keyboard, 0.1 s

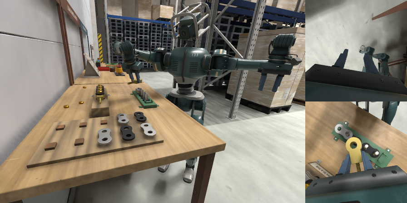R -99 170 862, 19 89 41, 91 -1 -41, 31. L 560 143 648, -1 100 1, -98 -1 22, 48. Base. Camera 307, 1 33 94, 100 -4 0

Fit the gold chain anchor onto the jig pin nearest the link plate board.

R> d8 r1 s7 q4 x31
